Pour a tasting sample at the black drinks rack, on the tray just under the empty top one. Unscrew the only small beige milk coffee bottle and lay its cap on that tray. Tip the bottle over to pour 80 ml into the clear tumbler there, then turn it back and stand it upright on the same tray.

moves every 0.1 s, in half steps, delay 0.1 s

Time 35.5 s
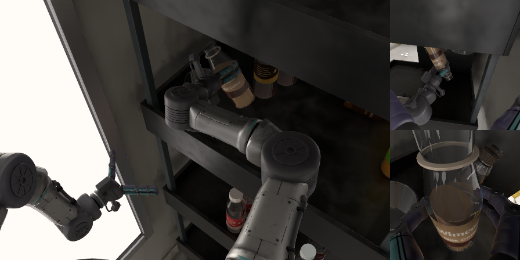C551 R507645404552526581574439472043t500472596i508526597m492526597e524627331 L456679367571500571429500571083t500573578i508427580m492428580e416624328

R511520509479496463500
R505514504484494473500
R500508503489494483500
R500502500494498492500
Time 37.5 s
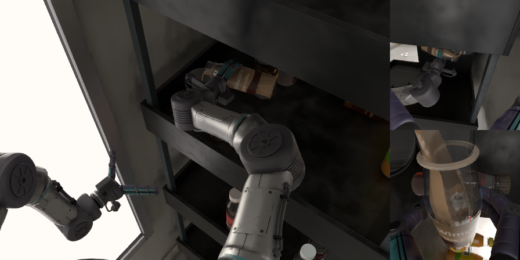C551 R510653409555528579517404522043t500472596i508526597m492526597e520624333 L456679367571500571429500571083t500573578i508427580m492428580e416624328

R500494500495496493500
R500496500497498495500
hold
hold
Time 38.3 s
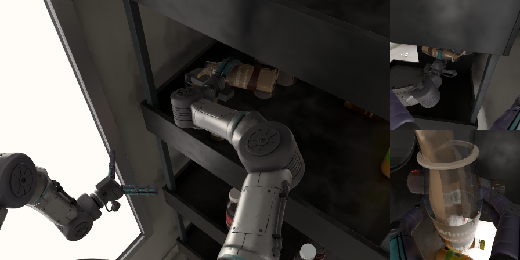C551 R510652409555528579513404525043t500472596i508526597m492526597e519624333 L456679367571500571429500571083t500573578i508427580m492428580e416624328

hold
hold
hold
hold
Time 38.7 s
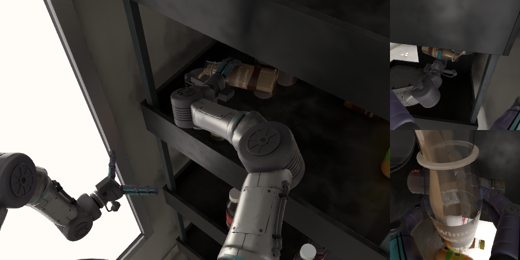C551 R510652409555528579513404525043t500472596i508526597m492526597e519624333 L456679367571500571429500571083t500573578i508427580m492428580e416624328

hold
hold
R498500499502500501500
R500502497503502505500
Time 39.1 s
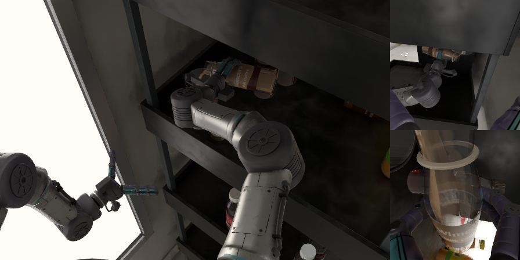C551 R510652409555528579513404525043t500472596i508526597m492526597e520624333 L456679367571500571429500571083t500573578i508427580m492428580e416624328

R501506496507504511500
R500508494511506517500
R498506493518508523500e506516500
R497500495521510528500
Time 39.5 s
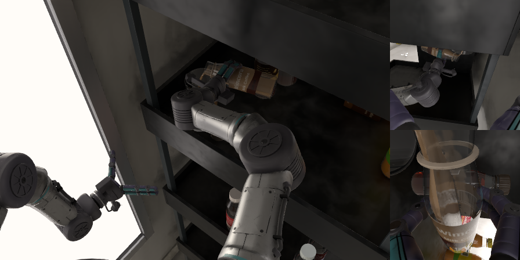C551 R510654408555528579524404517043t500472596i508526597m492526597e520626333 L456679367571500571429500571083t500573578i508427580m492428580e416625328

R497494495523512532500
R498480493530516541500
R501468490537518552500
R506468487537518552500
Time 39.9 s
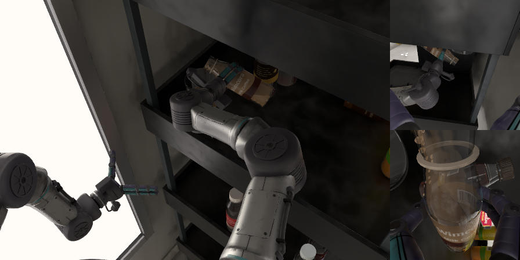C551 R510651407555528579551414494043t500472596i508526597m492526597e523627332 L456679367571500571429500571083t500573578i508427580m492428580e416624328

R513476485535518548500
R523488482534516547500
R531498479532516546500e535516480
R542506475532516546500e542522475
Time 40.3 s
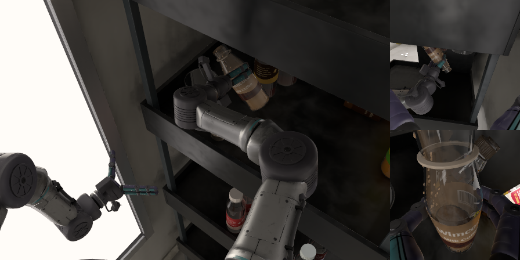C551 R514647403555527579578449463043t500472596i508526597m492526597e529628329 L456679367571500571429500571083t500573578i508427580m492428580e416624328

R550514472532516546500
R556518468532516546500
R554522470529516543500
R539534478521512531500
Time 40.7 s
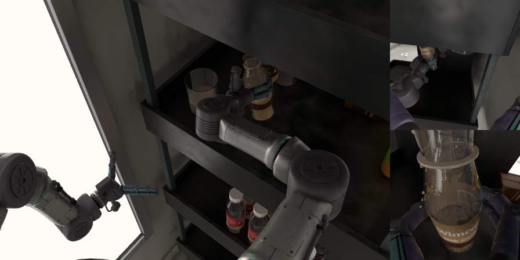C551 R526651396555528579583489446043t500472596i508526597m492527597e539632321 L456679367571500571429500571083t500573578i508427580m492428580e416624328

R524542487513506519500
R511538493508502509500
R503528497
R498514499
